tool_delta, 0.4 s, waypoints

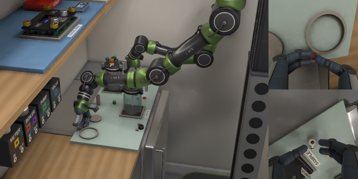R 10 1071 2022, 12 99 -9, 79 -15 -60, 26, tips 0 -22 129, 12 21 131, -12 21 130. L -248 1100 1587, -6 99 -13, -40 -15 -91, 6, tips 0 12 128, 12 -11 131, -12 -12 130. Base. Camera 1117, 0 49 87, 100 0 0

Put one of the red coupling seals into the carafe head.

R500500500500500500499t500500500i500500500m500500500 L500501494500500500494t500498499i500503499m500503499 B500500500
